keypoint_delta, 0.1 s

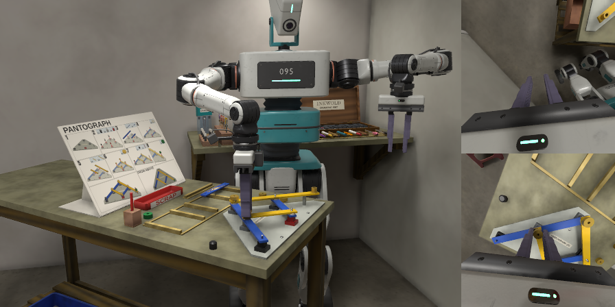R 35 375 1001, 1 100 -1, 14 0 99, 25. L 522 267 1242, 0 100 0, -94 0 33, 31. Base. Camera 435, 0 22 98, 100 2 0

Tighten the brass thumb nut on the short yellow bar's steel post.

R499499499477500500523500504 L500500500 B500500500
